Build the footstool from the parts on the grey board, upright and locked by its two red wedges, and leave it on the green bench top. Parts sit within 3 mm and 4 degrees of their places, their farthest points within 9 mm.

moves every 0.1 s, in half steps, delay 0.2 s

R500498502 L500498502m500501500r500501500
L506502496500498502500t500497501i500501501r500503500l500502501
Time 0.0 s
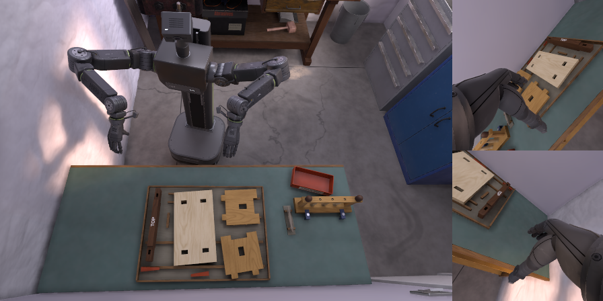C564 R393763382500600500479500402081t513490603i518589604m503590605r489590602l476588586e347714461 L516744372500600500520500598081t513510603i518411604m503410605r489410602l476412586e572706451

L517508487500496502500t500490503i500505502m500503501r500502500
L536522471502490506500t500496501i500502501m500501500r500501500
L557536453503482508500t500501500m500501500
R500500502 L582550439503474512500
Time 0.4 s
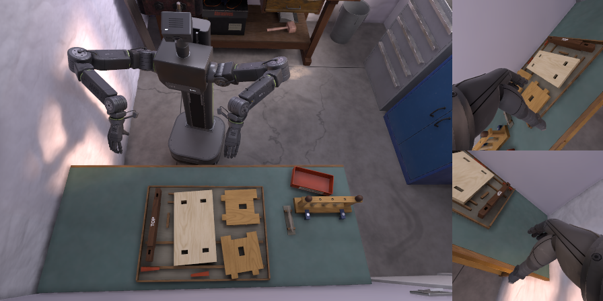C564 R394763382500600500479500402081t513490603i518589604m503590605r489590602l476588586e347714461 L517745371499600500519500598079t513505605i518414605m503412606r490412602l476414587e572707451

L603562430505468512500
L617574433505464512500
L626582438505460512500
L624580450505460510500
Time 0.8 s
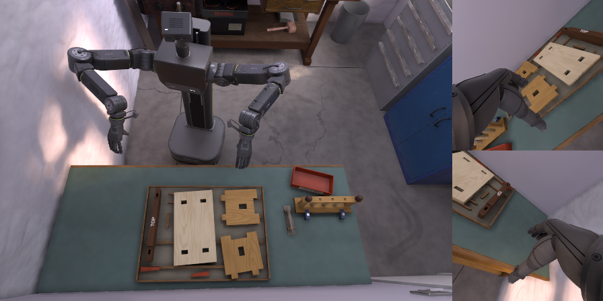C564 R394763382500600500479500402081t513490603i518589604m503590605r489590602l476588586e347714461 L531753360492600503504498600081t513508604i518414605m503413605r490412602l476414587e574712448

L615574463505462508500
L592558477502470504500
L569544487502478502500
L542526493500486500500
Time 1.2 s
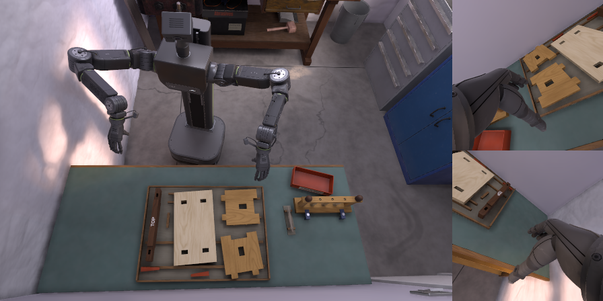C564 R394763382500600500479500402081t513490603i518589604m503590605r489590602l476588586e347714461 L551767352485599504483493598081t513508604i518414605m503413605r490412602l476414587e576719446

hold
hold
hold
hold
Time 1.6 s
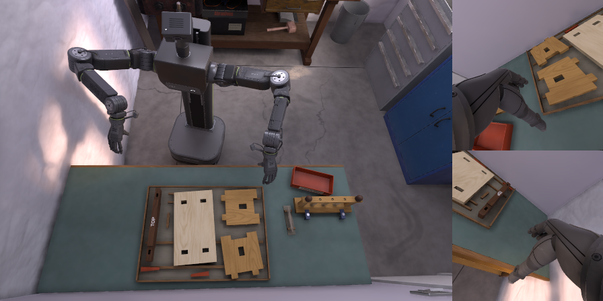C564 R394763382500600500479500402081t513490603i518589604m503590605r489590602l476588586e347714461 L558771350484599503475493597081t513508604i518414605m503413605r490412602l476414587e577721445

hold
hold
L498496504
L498496506
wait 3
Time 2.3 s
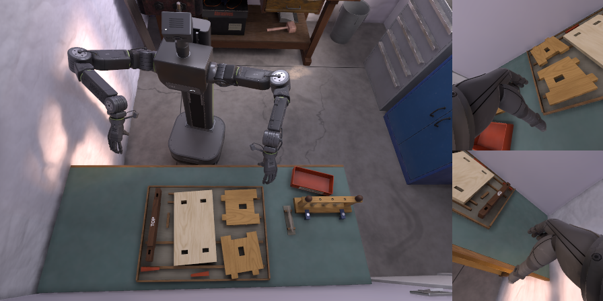C564 R394763382500600500479500402081t513490603i518589604m503590605r489590602l476588586e347714461 L558771350484599503475493596081t513508604i518414605m503413605r490412602l476414587e577721445

hold
B500502497
B499508489
B499516477
B498524465
L504500502 B498531454
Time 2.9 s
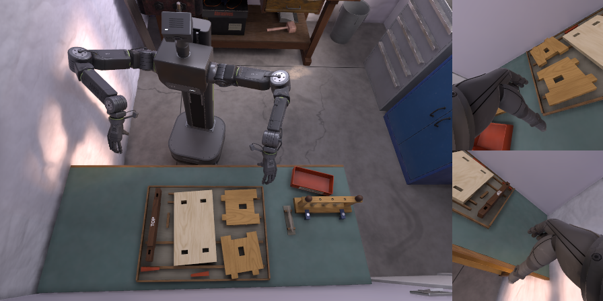C564 R393763383500600500478500402081t513490603i518589604m503590605r489590602l476588586e347714463 L557771349484599503476493597081t513508604i518414605m503413605r490412602l476414587e577722444

B498538444
B499544436
B498548430
B498552424
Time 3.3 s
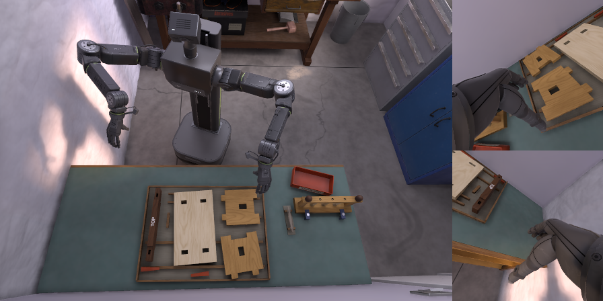C564 R391763391500600500466500406081t513490603i518589604m503590605r489590602l476588586e355714476 L549771336485599505488493599081t513508604i518414605m503413605r490412602l476414587e581722428

B499554420
B499556419
B499556419
B499554420
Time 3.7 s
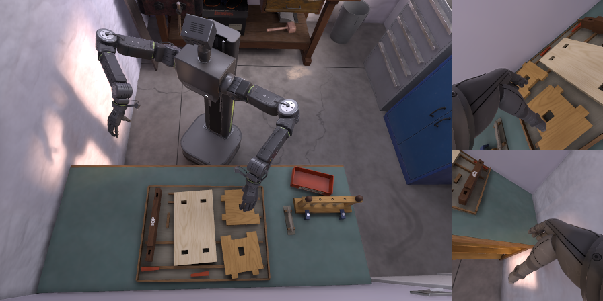C564 R389763404500600500447500416081t513490603i518589604m503590605r489590602l476588586e372714495 L532771317486599508510493599081t513508604i518414605m503413605r490412602l476414587e582721399

B499551424
B498548430
B498544436
B498538444
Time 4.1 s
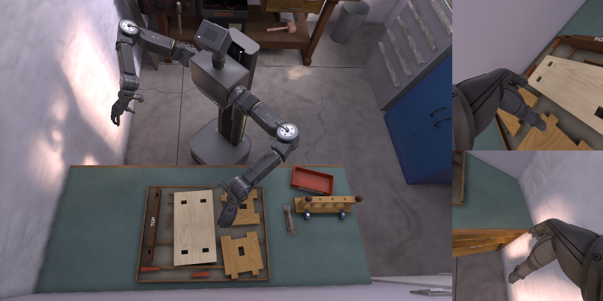C564 R390763418500600500429500430081t513490603i518589604m503590605r489590602l476588586e395714510 L509771300488599511533493594081t513508604i518414605m503413605r490412602l476414587e577721369

B498531454
B499523466
B499516477
B499508488
